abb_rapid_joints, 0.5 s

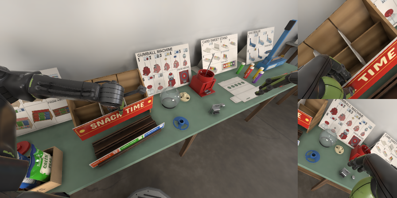R joints 111 85 -77 120 -77 81 -169, 378 -323 337, 0 1 -100, 89 46 0, 96, tips 15 -12 123, 21 106 124, 4 106 125, -13 107 122, -28 104 102. L joints 99 48 -104 130 57 -96 115, 422 200 152, -1 -1 -100, -85 -53 2, 0, tips 15 -39 124, 22 -55 124, 4 -52 121, -11 -50 118, -26 -53 107. Torso joints 460. Base. Head 9 45. Camera 103 12 581, 70 11 -71, 16 -99 0
T_ROB_R: MoveAbsJ [110.8,85.3,-76.9,119.6,-77.1,81.3,-168.6], vmax, fine, tool0;
T_ROB_R: g_MoveTo 96.0;
T_ROB_R: Set_thumb [14.9,-12.0,123.1];
T_ROB_R: Set_index [21.1,105.6,124.2];
T_ROB_R: Set_middle [4.0,106.3,125.3];
T_ROB_R: Set_ring [-12.5,106.7,121.6];
T_ROB_R: Set_little [-28.1,104.4,102.2];
T_ROB_L: MoveAbsJ [98.7,48.0,-104.0,130.3,56.8,-95.9,114.9], vmax, fine, tool0;
T_ROB_L: g_MoveTo 0.0;
T_ROB_L: Set_thumb [15.2,-39.1,124.0];
T_ROB_L: Set_index [22.0,-54.7,123.8];
T_ROB_L: Set_middle [4.2,-52.2,121.4];
T_ROB_L: Set_ring [-11.5,-49.7,117.8];
T_ROB_L: Set_little [-25.7,-52.9,107.0];
Set_torso [460.0];
Set_base [0.0,0.0,0.0];
Set_head [9.0,45.1];

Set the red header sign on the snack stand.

T_ROB_R: MoveAbsJ [110.6,85.4,-77.0,119.7,-77.2,81.1,-168.6], vmax, fine, tool0;
T_ROB_L: MoveAbsJ [107.7,53.8,-98.4,116.5,68.8,-91.3,92.0], vmax, fine, tool0;
T_ROB_L: Set_thumb [15.1,-52.0,119.1];
T_ROB_L: Set_index [22.0,-51.7,122.8];
T_ROB_L: Set_middle [5.0,-47.2,119.1];
T_ROB_L: Set_ring [-12.0,-50.2,118.8];
T_ROB_L: Set_little [-25.7,-53.6,106.9];
Set_torso [461.5];
Set_base [-0.1,0.0,0.0];
